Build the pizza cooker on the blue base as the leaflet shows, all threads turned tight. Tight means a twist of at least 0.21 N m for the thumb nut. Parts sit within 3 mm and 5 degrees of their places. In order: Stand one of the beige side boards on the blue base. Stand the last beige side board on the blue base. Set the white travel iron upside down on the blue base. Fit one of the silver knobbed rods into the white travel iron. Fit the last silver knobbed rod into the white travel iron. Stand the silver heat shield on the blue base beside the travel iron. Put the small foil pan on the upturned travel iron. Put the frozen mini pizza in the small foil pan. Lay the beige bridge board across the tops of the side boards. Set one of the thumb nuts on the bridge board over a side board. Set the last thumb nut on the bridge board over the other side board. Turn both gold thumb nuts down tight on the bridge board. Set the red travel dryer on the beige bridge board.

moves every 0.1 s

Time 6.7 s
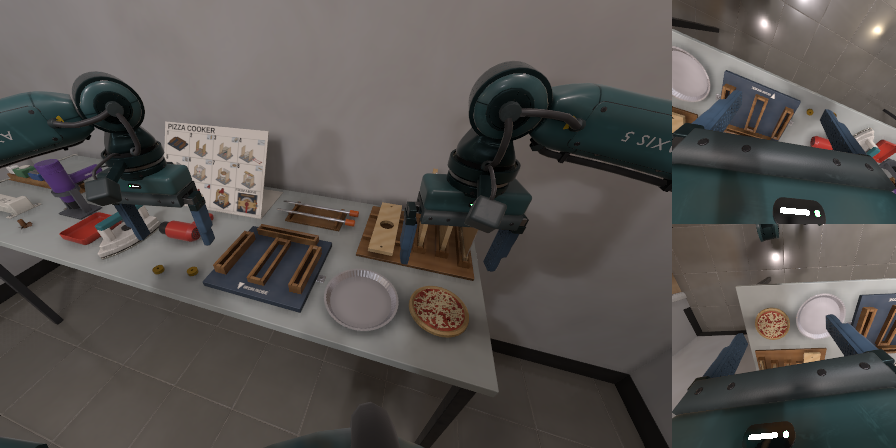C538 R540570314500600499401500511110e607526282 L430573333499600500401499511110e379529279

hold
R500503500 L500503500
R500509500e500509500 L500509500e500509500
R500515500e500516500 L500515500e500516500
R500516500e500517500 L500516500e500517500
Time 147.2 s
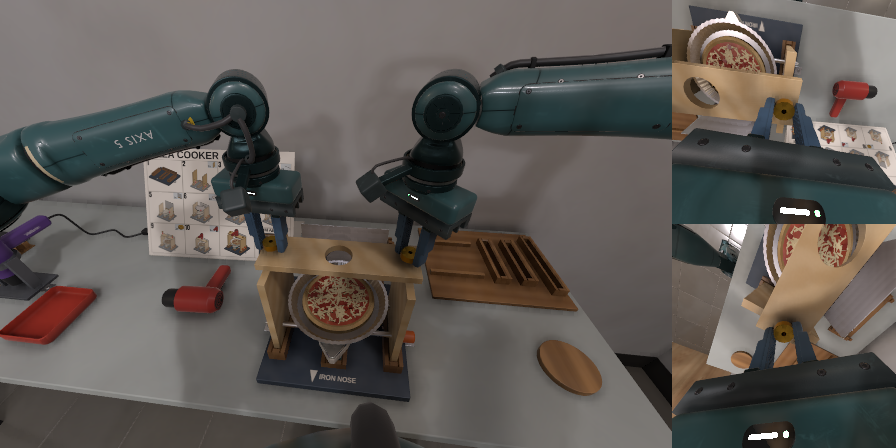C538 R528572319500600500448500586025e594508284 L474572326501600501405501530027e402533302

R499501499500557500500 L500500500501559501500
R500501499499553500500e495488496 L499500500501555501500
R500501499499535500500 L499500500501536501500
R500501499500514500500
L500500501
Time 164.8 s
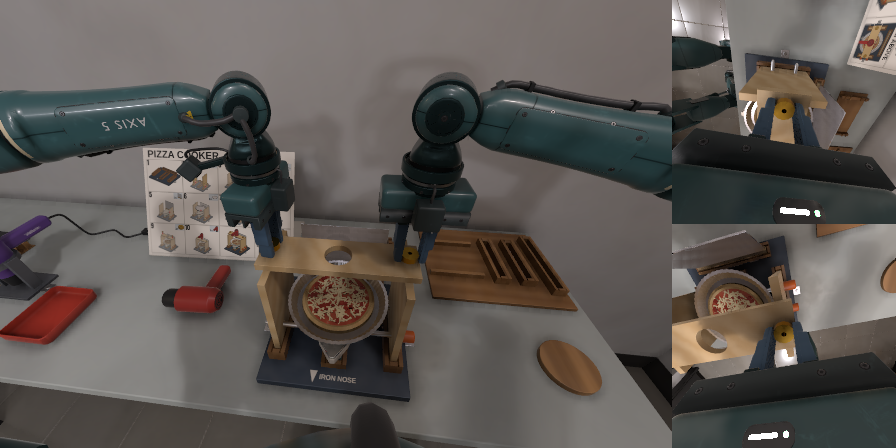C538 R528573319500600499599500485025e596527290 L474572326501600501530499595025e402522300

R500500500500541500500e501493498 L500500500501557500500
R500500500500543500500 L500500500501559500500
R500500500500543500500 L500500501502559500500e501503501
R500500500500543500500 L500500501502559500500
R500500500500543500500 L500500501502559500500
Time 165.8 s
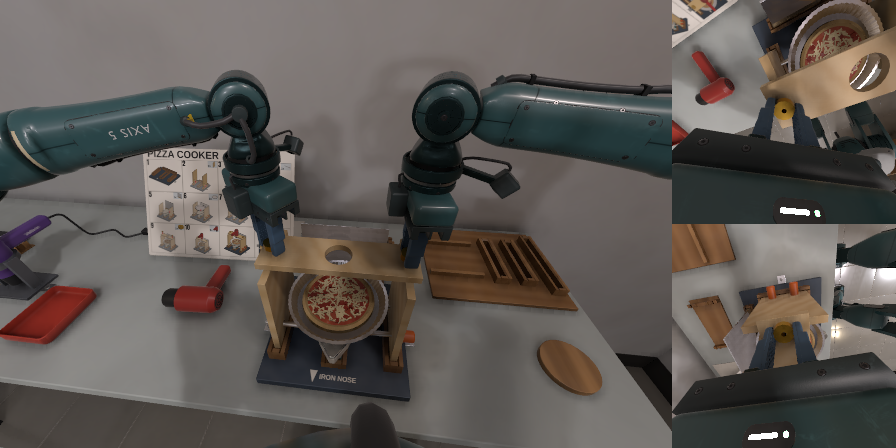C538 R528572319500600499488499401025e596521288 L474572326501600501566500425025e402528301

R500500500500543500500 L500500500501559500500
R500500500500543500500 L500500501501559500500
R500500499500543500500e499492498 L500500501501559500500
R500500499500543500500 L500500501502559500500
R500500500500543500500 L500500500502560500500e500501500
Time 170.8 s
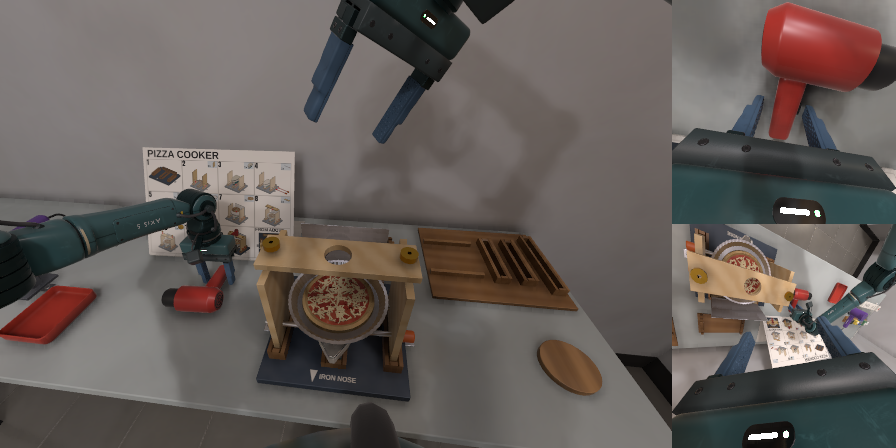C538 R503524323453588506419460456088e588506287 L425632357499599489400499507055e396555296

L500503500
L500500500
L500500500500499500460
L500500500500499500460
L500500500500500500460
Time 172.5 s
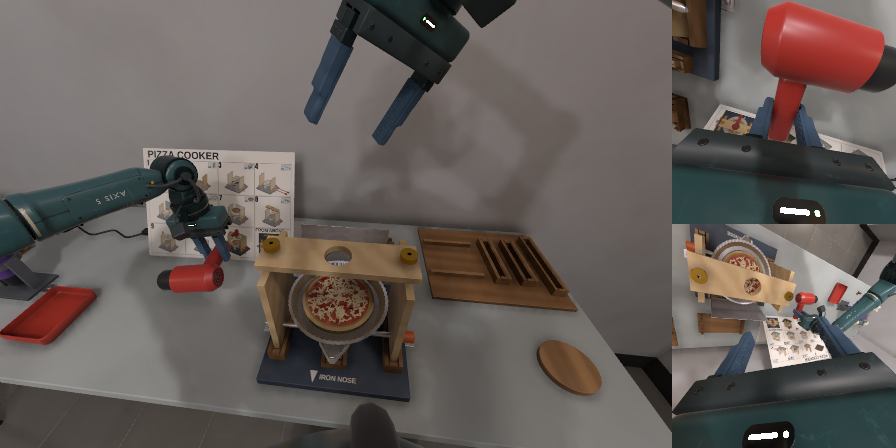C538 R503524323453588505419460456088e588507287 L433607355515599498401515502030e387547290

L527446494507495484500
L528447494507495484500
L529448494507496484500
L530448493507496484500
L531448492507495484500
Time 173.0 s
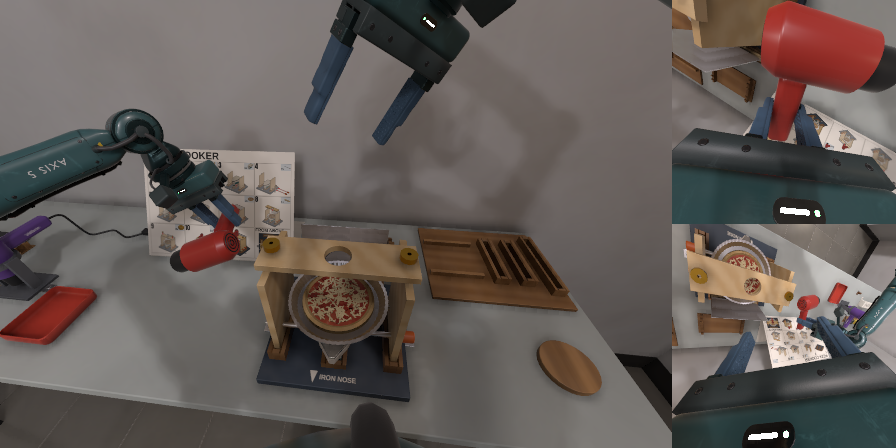C538 R503524323453588505419460456088e588507287 L447580352542590513410543498030e381542283

Re500501500 L533449492507495484500e494491492
L533450492507496484500e495491493
L533450492507496484500
L533450492508496484500
L535451492508495483500
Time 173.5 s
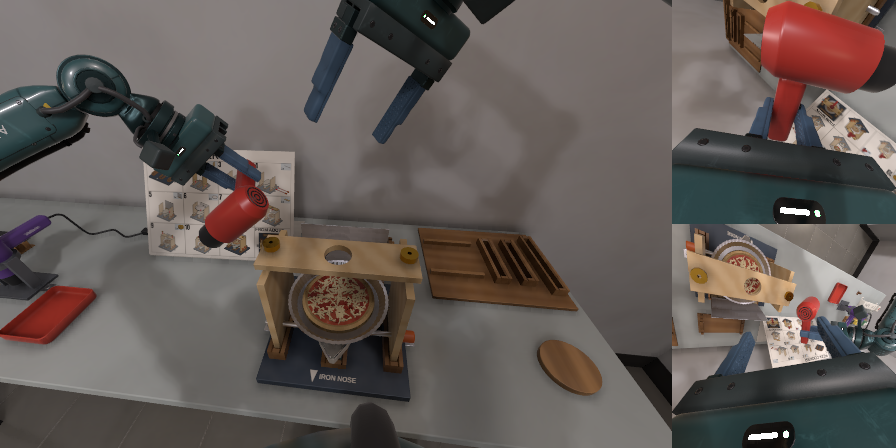C538 R503524323453588505419460456088e588507287 L465553348564571529426567498030e379538281

L538455491508495483500
L544464489508495482500
L547475487508495482500
L541487488507496485500e505498506
L530495490505497489500
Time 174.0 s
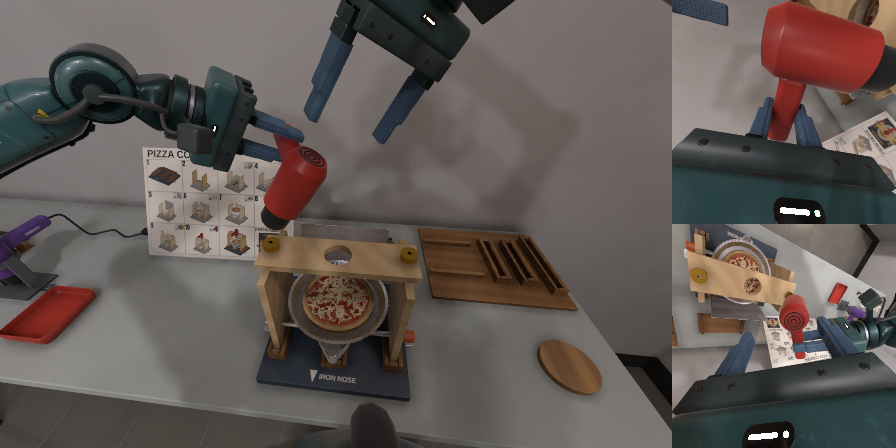C538 R503524323453588505419460456088e588507287 L486536343578545544449586504030e381537283

L516499495
L506500498501500498500
hold
hold
hold
L499500500499500500500
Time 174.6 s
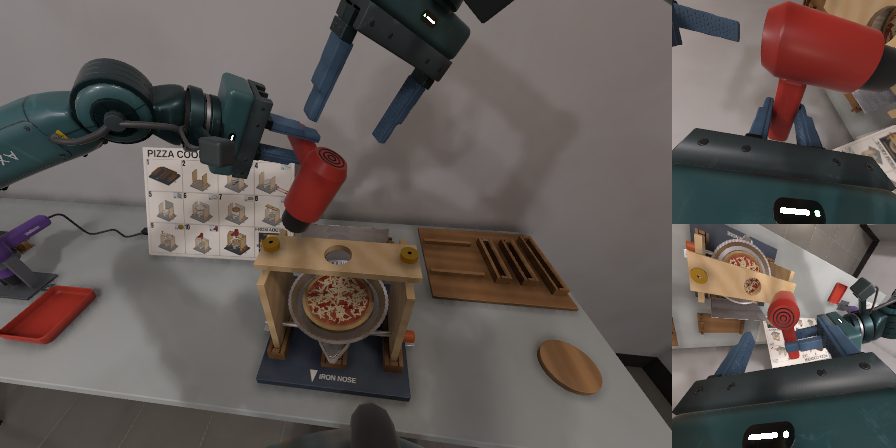C538 R503524323453588506419460456088e588507287 L491536341579539546453588506030e382537284

R498504500
R495511501
R490519502501500501500
R486527502
R485530502e498509506
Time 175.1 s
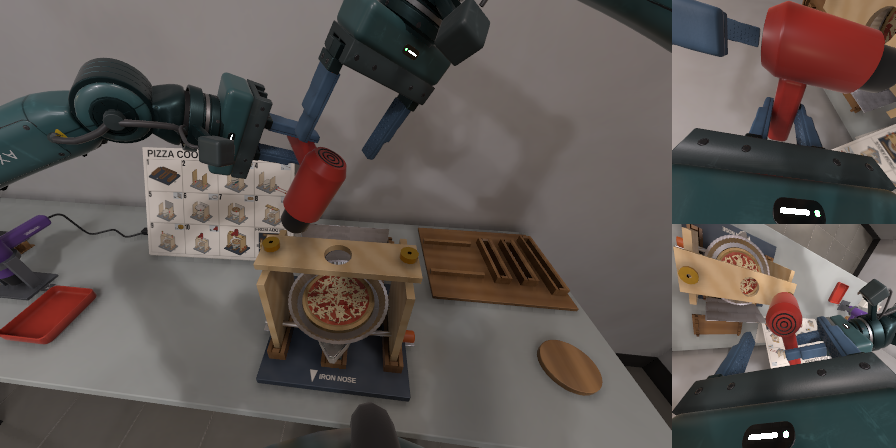C538 R499531323452588506420460456088e587510288 L491536342579540546453588505030e382537284

R485528502
R487523502 L500500500
R490520501
R494513501
hold
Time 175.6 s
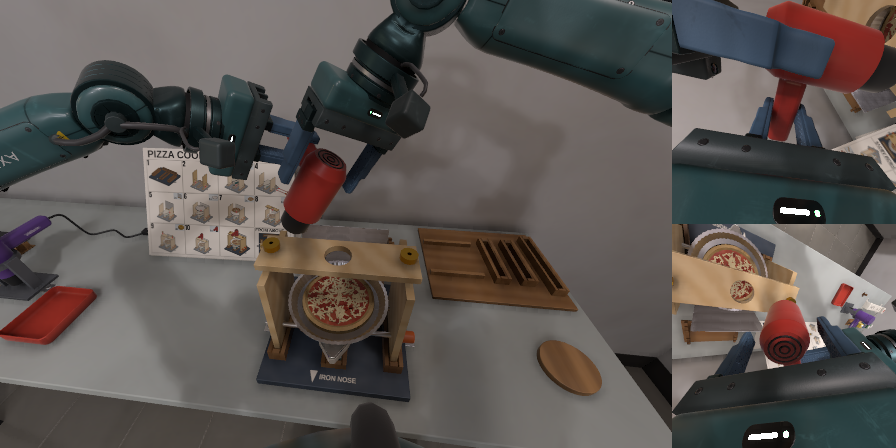C538 R493543324452588506420460456088e585514291 L491537342579540546453588505030e382537284

R499501500
hold
R500500500500500500460
R500499500500500500460
R500499500500500500460
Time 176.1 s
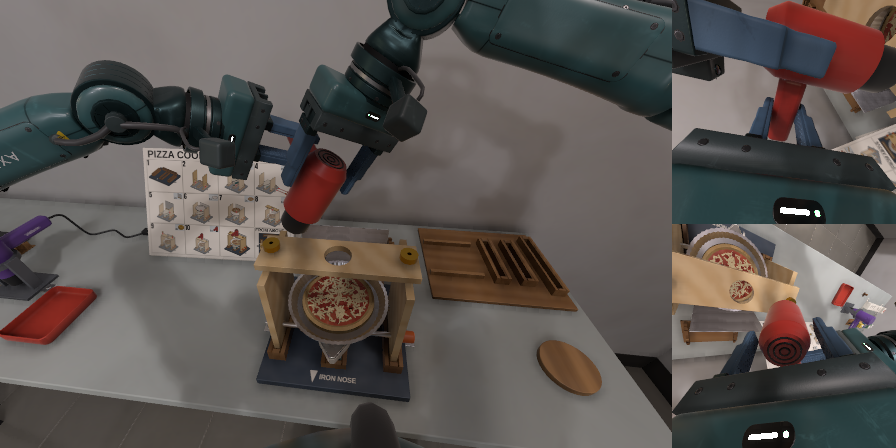C538 R493543324452588506420460456073e585514291 L491536342579540546453588505030e382537284

R500500500500500500460
R500500500500500500460
R500500500500500500460
R501500500500500500490
R501500500500500500490
R501500500500500500490
hold
R500500500
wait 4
L500500499500500500525
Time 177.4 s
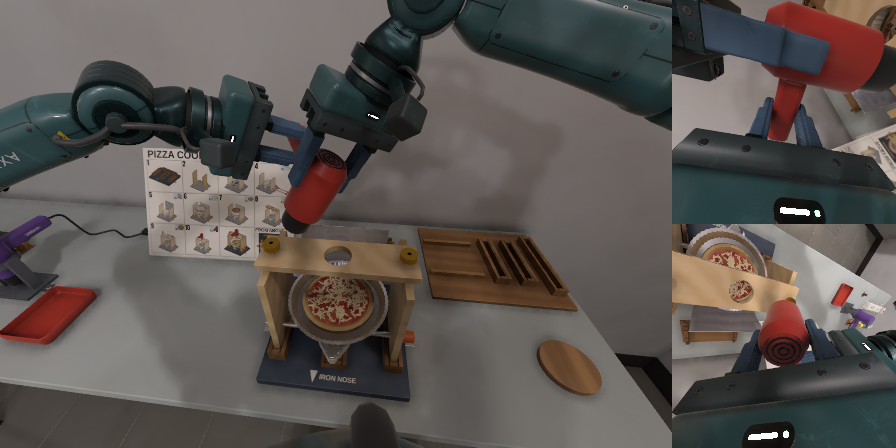C538 R493543324452588506420460456057e585514291 L491537342579540546453588505030e382537284

hold
hold
L500500500
hold
hold
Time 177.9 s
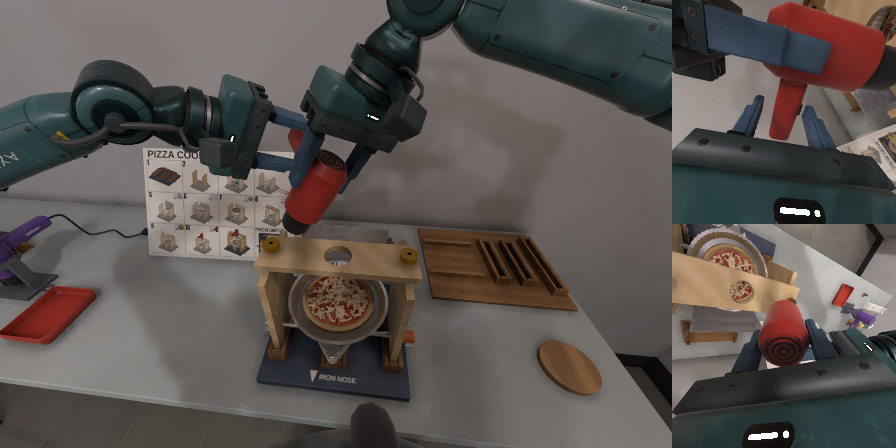C538 R493543324453588506420460456057e585514291 L491536342579539546453588505055e382537284

L496498497
L487494492
L476487485
L466481478
R500500499501497500500 L461476474
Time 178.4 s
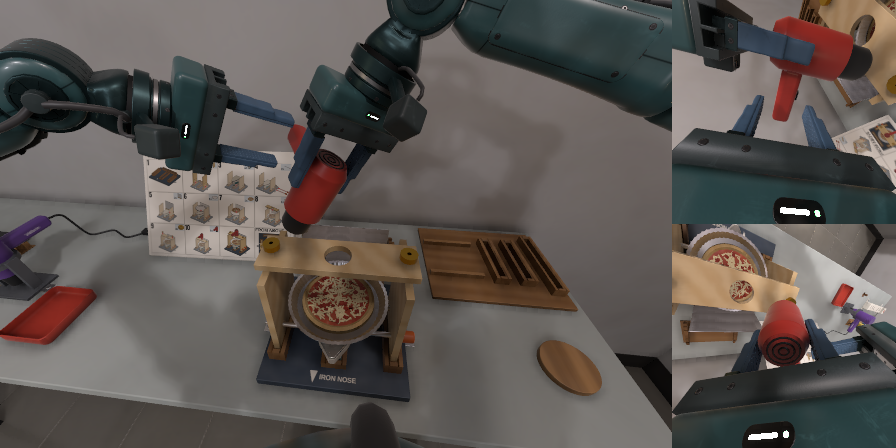C538 R493543324452588506420460456057e585514291 L479530335579539546453588505055e376537275

R501500499503492499500 L461474471
R501501499504485498500 L462473470
R502501498506478498500 L463472469
R502502498507473498500 L462472469
R503503498507471497500e493505504 L463472470
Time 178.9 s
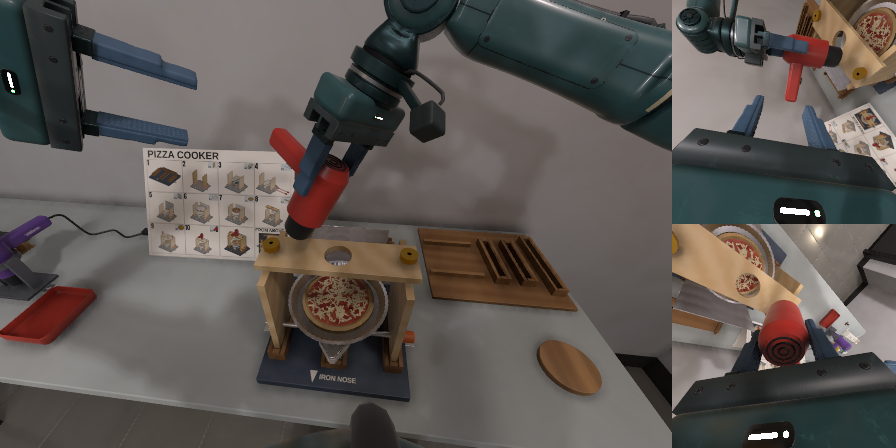C538 R494544323455589498440468427057e583517293 L459516319580539546454588505055e368536255

R503502498507470497500 L466475474
R503501498507471497500 L474481479
R503501498508471497500 L484488487
R503500498508471497500 L493495494
R503499498508471497500 L498499499
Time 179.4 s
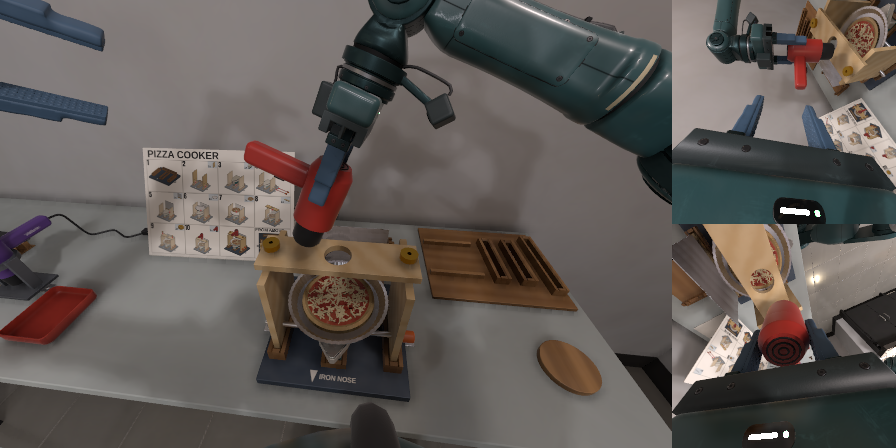C538 R495545322464592488485481403057e578519296 L449508311580539546454588506055e366537245

R503498499507471497500e489497502
R503499499507471497500
R504500499507471497500
R504501499508470497500
R504502500508471497500
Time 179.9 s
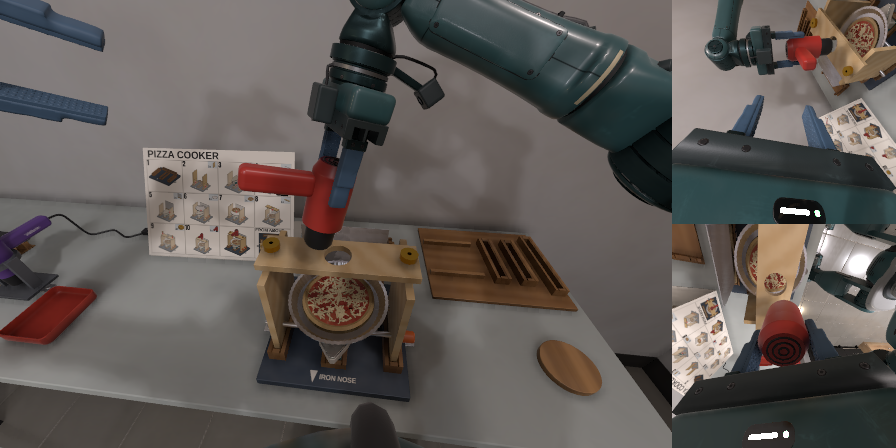C538 R497545322477596485536494407057e572519297 L449508311580539546454588505055e366537245

R503504500507471497500
R503504500507471496500e492496500
R503504500507471497500e495488497
R504504500507471497500e497488497
R504504501507471497500e498489497
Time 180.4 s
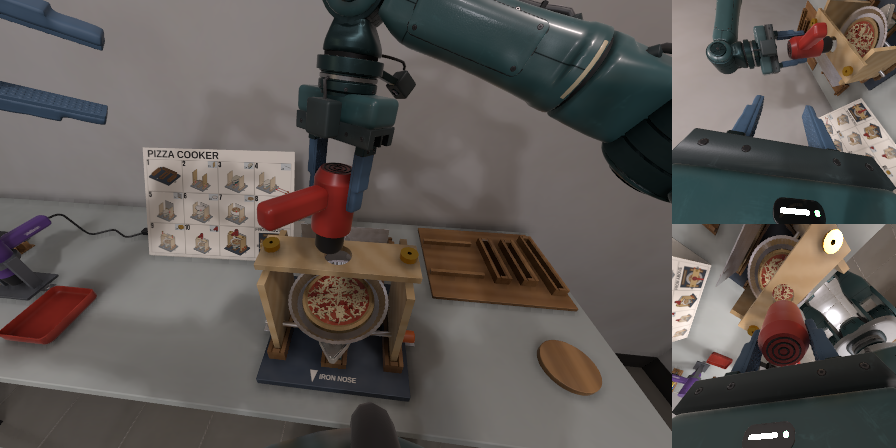C538 R499548322490599488578501437057e569516297 L449508311580539546454588505055e366537245

R503505501507471497500e498489497
R503505501507471497500e499493497
R503504501507471497500e499498499
R502503501507474497500
R501502500505480498500
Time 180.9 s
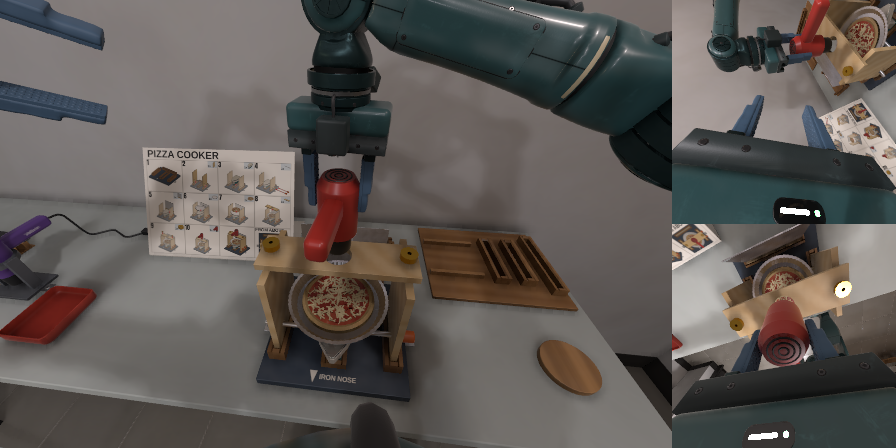C538 R500550322499600498598501482057e568513296 L449508311580539546454588505055e366537245

R501502500503488499500
R501500501501495500500
hold
R500499500
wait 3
R500498499
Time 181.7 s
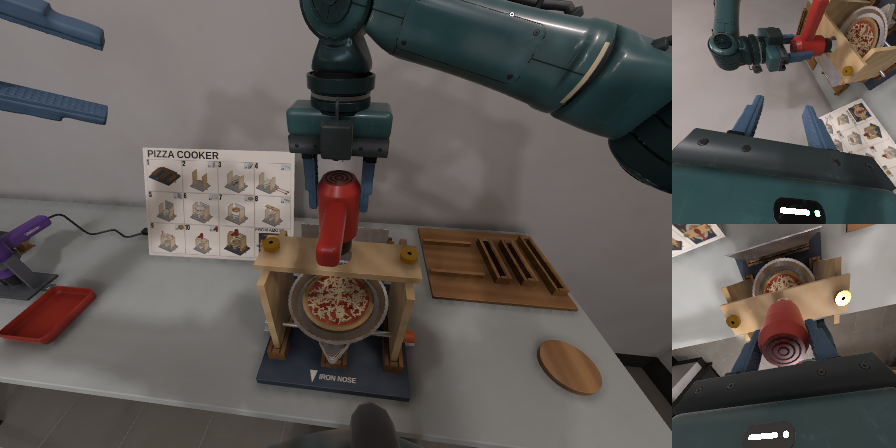C538 R500551323499600500599501489057e568514296 L449508311580539546454588505055e366537245

hold
hold
hold
R500505500
R500510499499500499500
R500511499
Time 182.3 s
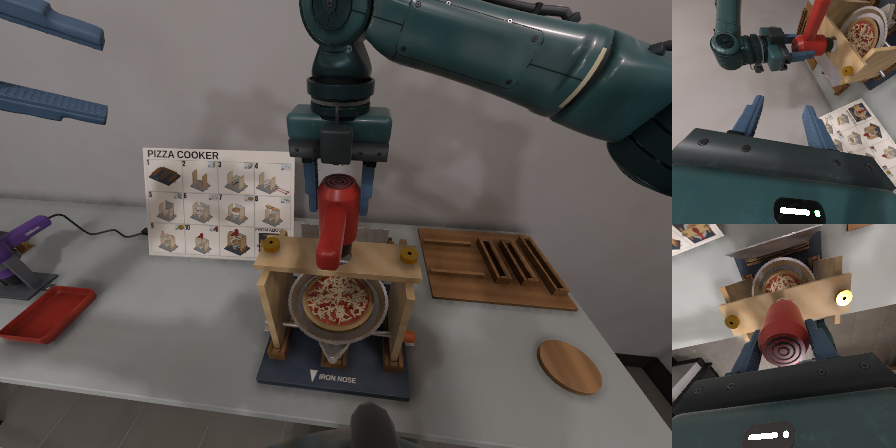C538 R500552322499600499599500489057e569515296 L449508311580539546454588505055e366537245

R499509499
R500509500
R500510500
R500512500
R500514500
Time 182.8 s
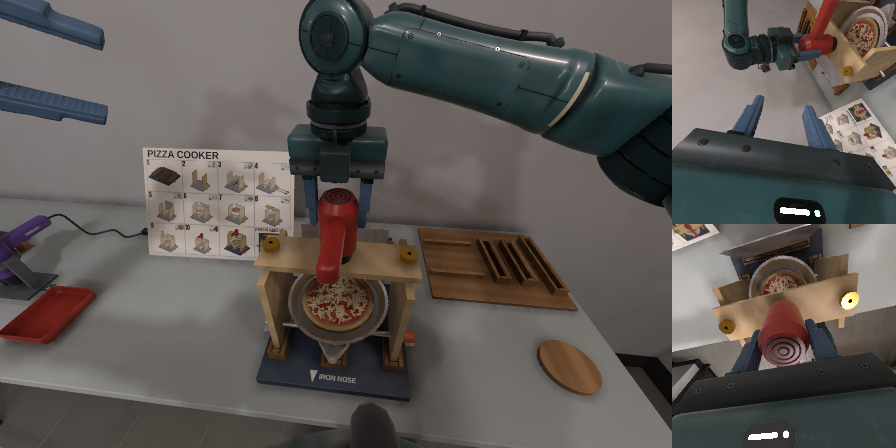C538 R500558322500600499599500489057e569518297 L449508311580539546454588505055e366537245

R500514500
R500512500e503502500
R500507499e501500500
hold
hold
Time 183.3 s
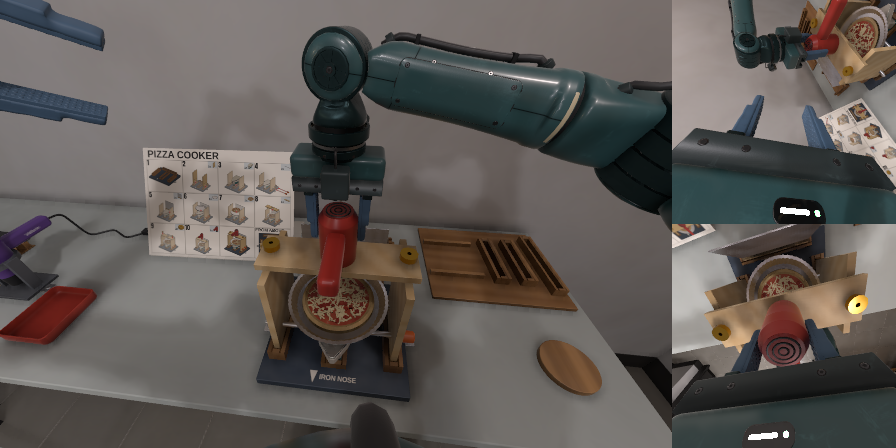C538 R500563322500600499599500489057e570520298 L449508311580539546454588505055e366537245

R500500500
hold
hold
R500500500500499500528
hold
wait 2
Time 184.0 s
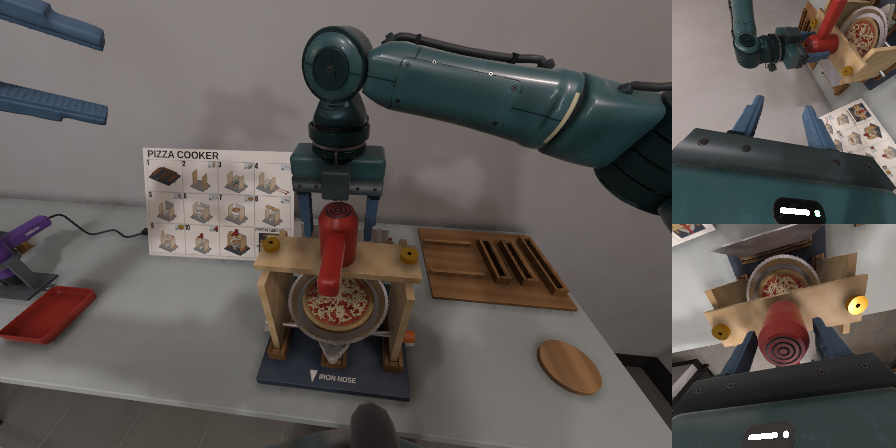C538 R500563322500600499599500490081e570520298 L449508311580539546454588505055e366537245

hold
hold
R500495500
R500485500
R501471499
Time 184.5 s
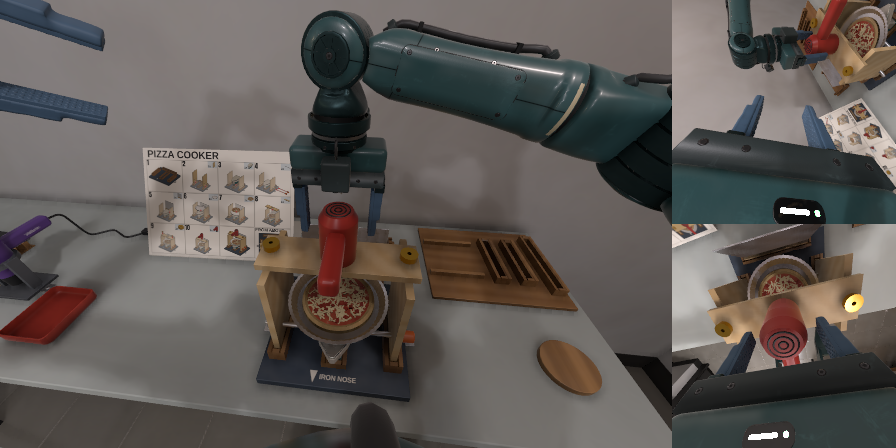C538 R500559322500600499599500490085e570519297 L449508311580539546454588505055e366537245

R504459498e498473491
R513456494e507466486
R527460487e522467481
R538469482e534474478
R544478479e541483477 L501500500
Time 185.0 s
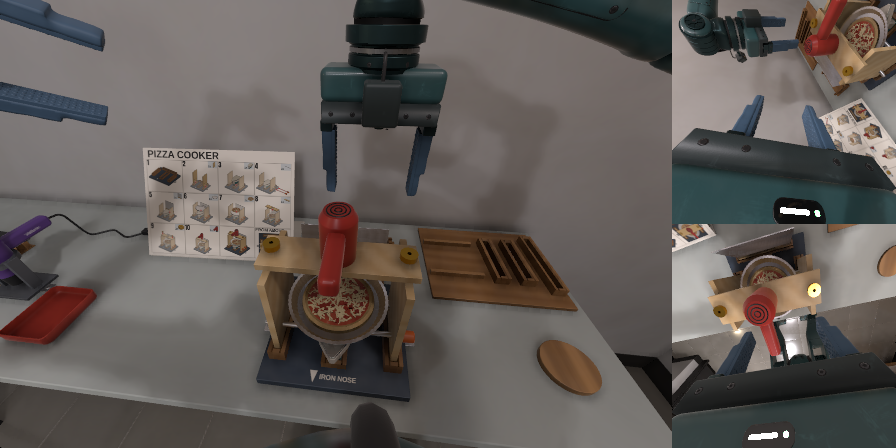C538 R512539316499600499599500490085e577504290 L449508311580539546454588505055e366537245

R546487477e544487474
R548496476e546494473
R549503476e546504474
R548510477e545512475
R547515477e543516473
